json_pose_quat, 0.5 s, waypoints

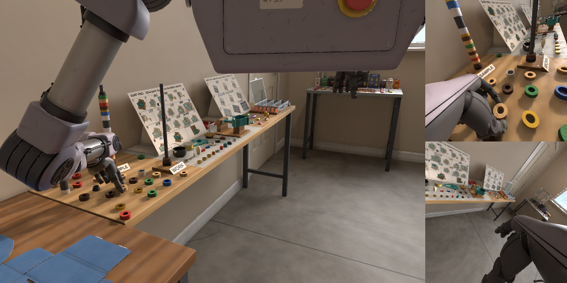R 465 -290 305, 0 0 -100, 100 0 0, 96, tips 15 -12 123, 26 105 124, 5 106 125, -16 106 122, -40 102 103. L 429 433 16, 9 -36 -93, -94 -35 4, 20, tips 15 -22 125, 22 -70 125, 5 -44 74, -11 -40 66, -27 -38 59. Base. Camera -470 116 445, 95 1 -30, 0 -100 -2
{"right": {"position": [0.465, -0.290, 0.305], "rotation": [0.000, -0.707, -0.707, 0.000], "gripper": 0.096, "thumb": [0.015, -0.012, 0.123], "index": [0.026, 0.105, 0.124], "middle": [0.005, 0.106, 0.125], "ring": [-0.016, 0.106, 0.122], "little": [-0.040, 0.102, 0.103]}, "left": {"position": [0.429, 0.433, 0.016], "rotation": [0.125, 0.808, -0.558, 0.143], "gripper": 0.020, "thumb": [0.015, -0.022, 0.125], "index": [0.022, -0.070, 0.125], "middle": [0.005, -0.044, 0.074], "ring": [-0.011, -0.040, 0.066], "little": [-0.027, -0.038, 0.059]}, "base": [0.000, 0.000, 0.000]}

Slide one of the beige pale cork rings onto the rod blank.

{"left": {"position": [0.428, 0.433, 0.013], "rotation": [0.124, 0.808, -0.558, 0.143], "gripper": 0.001, "thumb": [0.016, -0.036, 0.122], "index": [0.021, -0.056, 0.122], "middle": [0.005, -0.044, 0.071], "ring": [-0.011, -0.040, 0.063], "little": [-0.027, -0.038, 0.056]}}
